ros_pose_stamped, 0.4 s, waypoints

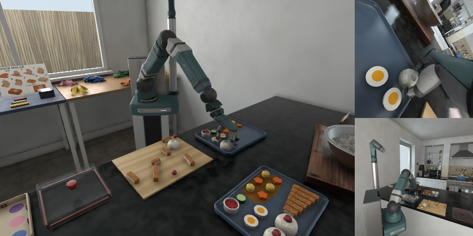R 523 398 31, 11 -9 -99, 63 77 0, 39, tips 15 9 124, 15 83 125, 7 44 71. Base. Camera 1297 139 523, -91 4 -42, 5 100 -1
pose: {position: {x: 0.5227, y: 0.3983, z: 0.0309}, orientation: {x: 0.335, y: 0.940, z: -0.024, w: 0.067}}
gripper: {position: 0.0387}
thumb: {thumb_x: 0.0149, thumb_y: 0.0094, thumb_z: 0.1241}
index: {index_x: 0.0150, index_y: 0.0828, index_z: 0.1252}
middle: {middle_x: 0.0066, middle_y: 0.0435, middle_z: 0.0710}
base: {forward: 0.0000, left: 0.0000, turn_left: 0.000}

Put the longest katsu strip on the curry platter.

pose: {position: {x: 0.5237, y: 0.3970, z: 0.0509}, orientation: {x: 0.335, y: 0.939, z: -0.025, w: 0.067}}
thumb: {thumb_x: 0.0149, thumb_y: 0.0092, thumb_z: 0.1241}
index: {index_x: 0.0151, index_y: 0.0832, index_z: 0.1252}
middle: {middle_x: 0.0066, middle_y: 0.0435, middle_z: 0.0740}
base: {forward: 0.0001, left: 0.0000, turn_left: 0.001}
